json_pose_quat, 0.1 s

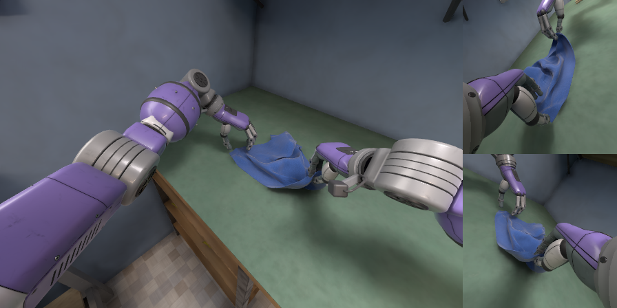R 504 -169 74, 20 3 -98, 97 14 21, 0, tips 15 42 123, 21 55 125, 4 52 124, -12 49 122. L 654 24 34, 0 -11 -99, -1 99 -11, 45, tips 15 -17 125, 21 -77 125, 4 -77 126, -12 -78 122. Base. Head 5 42. Camera 197 7 410, 74 7 -67, 9 -100 0
{"right": {"position": [0.504, -0.169, 0.074], "rotation": [0.068, 0.652, 0.751, 0.078], "gripper": 0.000, "thumb": [0.015, 0.042, 0.123], "index": [0.021, 0.055, 0.125], "middle": [0.004, 0.052, 0.124], "ring": [-0.012, 0.049, 0.122]}, "left": {"position": [0.654, 0.024, 0.034], "rotation": [0.000, 0.004, -0.998, 0.056], "gripper": 0.045, "thumb": [0.015, -0.017, 0.125], "index": [0.021, -0.077, 0.125], "middle": [0.004, -0.077, 0.126], "ring": [-0.012, -0.078, 0.122]}, "base": [0.000, 0.000, 0.000], "head": [0.088, 0.734]}

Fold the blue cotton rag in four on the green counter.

{"right": {"thumb": [0.016, 0.055, 0.118], "index": [0.020, 0.046, 0.122], "middle": [0.004, 0.051, 0.123]}, "left": {"position": [0.653, 0.021, 0.029], "rotation": [-0.001, 0.004, -0.997, 0.078], "gripper": 0.049, "thumb": [0.015, -0.015, 0.125], "index": [0.021, -0.078, 0.125], "middle": [0.004, -0.078, 0.125]}}
